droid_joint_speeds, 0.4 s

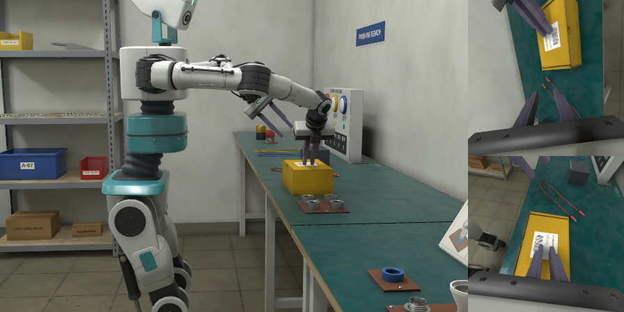R joints 87 24 -103 69 -56 54 -60, 559 -7 108, 0 59 -81, 100 2 1, 16. L joints 101 48 -107 132 -135 78 4, 503 175 198, 70 2 -71, -71 -2 -70, 40. Torso joints 380. Base. Camera 215 -1751 393, 5 99 -15, 100 -5 0

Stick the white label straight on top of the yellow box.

[0.21, 0.26, -0.03, 0.32, 0.05, 0.07, 0.08, 0.77, 0.00, 0.00, 0.00, 0.01, -0.01, 0.01, 0.01, 0.69, 0.002, 0.000, 0.000, 0.000]
